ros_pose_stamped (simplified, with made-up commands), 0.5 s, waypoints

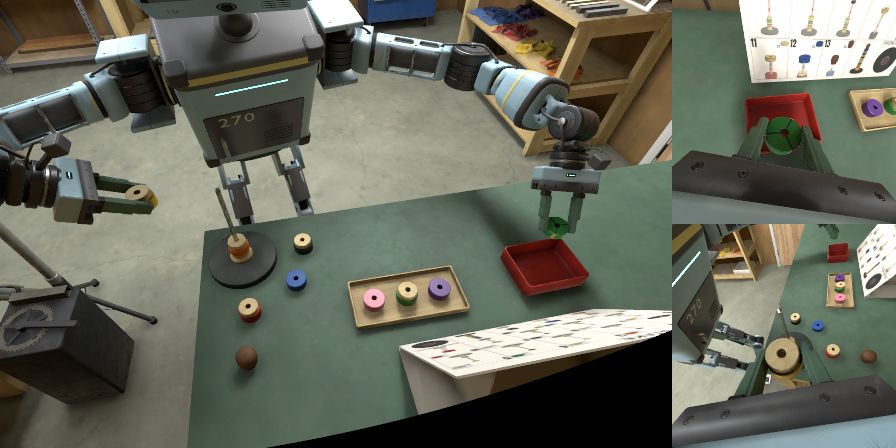R 443 -258 275, -14 78 -61, 99 17 0, 44. L 677 506 113, 57 -32 -76, -50 -87 0, 44. Camera 992 -92 709, -63 21 -75, 36 93 -3
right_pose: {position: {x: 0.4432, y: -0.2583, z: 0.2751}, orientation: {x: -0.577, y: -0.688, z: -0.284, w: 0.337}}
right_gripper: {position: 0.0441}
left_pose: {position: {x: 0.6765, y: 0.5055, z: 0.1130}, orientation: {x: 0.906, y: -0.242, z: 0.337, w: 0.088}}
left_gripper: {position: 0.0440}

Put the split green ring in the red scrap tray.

right_pose: {position: {x: 0.4435, y: -0.2585, z: 0.2749}, orientation: {x: -0.578, y: -0.687, z: -0.284, w: 0.337}}
right_gripper: {position: 0.0282}
left_pose: {position: {x: 0.7104, y: 0.4829, z: 0.0439}, orientation: {x: 0.906, y: -0.242, z: 0.337, w: 0.088}}
left_gripper: {position: 0.0279}
